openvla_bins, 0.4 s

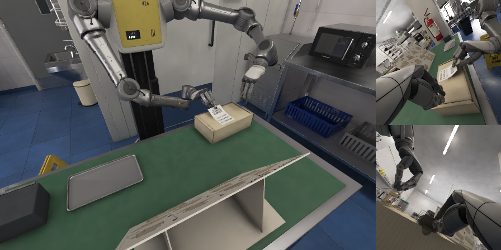R 130 -86 839, 50 80 -34, 13 -46 -88, 0, tips 17 43 133, 19 55 135, 7 48 68, -11 46 60. L 278 -143 843, -7 85 52, 59 -39 70, 0, tips 18 -44 134, 26 -55 135, 6 -54 135, -11 -55 132. Base. Camera 1420, -2 -78 -62

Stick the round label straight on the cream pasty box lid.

128 128 128 128 128 128 0 128 128 128 128 128 128 128 128 128 128 128 128 83 165 98 156 143 114 0 128 128 128 128 128 128 128 128 128 128 128 128 128 128 128
